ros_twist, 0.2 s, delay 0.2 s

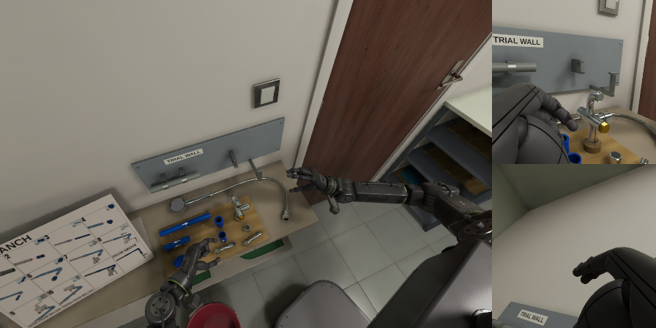R 497 -70 192, 62 76 -20, 16 12 98, 81, tips 13 -11 103, 20 89 104, 5 90 105, -8 33 56, -18 33 51. L 485 243 129, -10 -78 -61, -86 38 -34, 25, tips 13 -13 104, 13 -65 105, 5 -37 63, -8 -34 56, -18 -33 50. Base. Camera 271 270 826, 48 -34 -81, -60 -80 -2

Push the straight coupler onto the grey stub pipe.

right_twist: {linear: {x: -0.002, y: -0.014, z: -0.044}, angular: {x: 0.23, y: 0.52, z: -0.02}}
right_gripper: {position: 0.081}
right_thumb: {thumb_x: 0.000, thumb_y: 0.000, thumb_z: 0.000}
right_index: {index_x: 0.000, index_y: 0.000, index_z: 0.000}
right_middle: {middle_x: 0.000, middle_y: 0.000, middle_z: 0.000}
right_ring: {ring_x: 0.000, ring_y: 0.000, ring_z: 0.000}
right_little: {little_x: 0.000, little_y: 0.000, little_z: 0.000}
left_twist: {linear: {x: 0.084, y: -0.033, z: -0.087}, angular: {x: -0.41, y: 0.67, z: 0.40}}
left_gripper: {position: 0.025}
left_thumb: {thumb_x: 0.000, thumb_y: 0.000, thumb_z: 0.000}
left_index: {index_x: 0.000, index_y: 0.000, index_z: 0.000}
left_middle: {middle_x: 0.000, middle_y: 0.000, middle_z: 0.000}
left_ring: {ring_x: 0.000, ring_y: 0.000, ring_z: 0.000}
left_little: {little_x: 0.000, little_y: 0.000, little_z: 0.000}
cmd_vel: {linear: {x: 0.000, y: 0.000}, angular: {z: 0.00}}
